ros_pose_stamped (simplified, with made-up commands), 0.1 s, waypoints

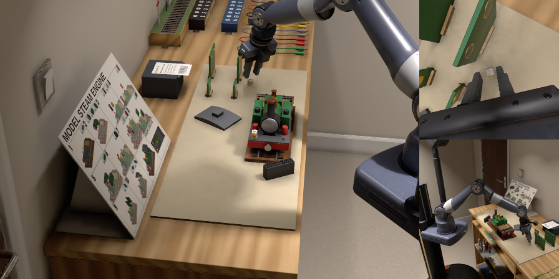R 717 93 903, 29 1 -96, 3 -100 0, 28. Base. Camera -872 1251 1904, 71 -45 -54, -53 -85 0
pose: {position: {x: 0.7173, y: 0.0929, z: 0.9032}, orientation: {x: -0.989, y: -0.014, z: -0.148, w: 0.003}}
gripper: {position: 0.0283}
base: {forward: 0.0000, left: 0.0000, turn_left: 0.000}

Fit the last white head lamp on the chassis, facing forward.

pose: {position: {x: 0.7177, y: 0.0928, z: 0.8856}, orientation: {x: -0.989, y: -0.012, z: -0.150, w: 0.003}}
base: {forward: 0.0001, left: -0.0001, turn_left: 0.000}
